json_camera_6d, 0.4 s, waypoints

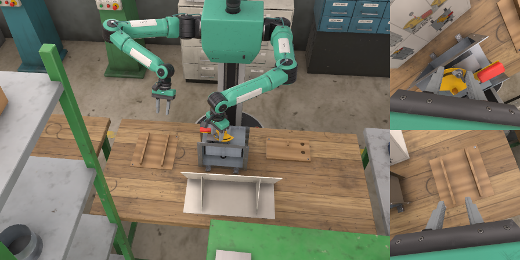R -164 -94 1950, -9 93 35, -96 -17 20, 40. L 103 23 1777, 3 67 74, -61 -57 55, 44. Base. Camera 1579, -4 -67 -75
{"right": {"position": [-0.164, -0.094, 1.950], "rotation": [-0.249, 0.321, -0.914, -0.964, -0.172, 0.202], "gripper": 0.040}, "left": {"position": [0.103, 0.023, 1.777], "rotation": [-0.791, 0.467, -0.396, -0.612, -0.572, 0.546], "gripper": 0.044}, "base": [0.000, 0.000, 0.000]}

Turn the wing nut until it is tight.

{"right": {"position": [-0.164, -0.094, 1.950], "rotation": [-0.249, 0.320, -0.914, -0.964, -0.173, 0.202], "gripper": 0.040}, "left": {"position": [0.128, 0.018, 1.782], "rotation": [-0.791, 0.468, -0.395, -0.612, -0.575, 0.544], "gripper": 0.044}, "base": [0.000, 0.000, 0.000]}
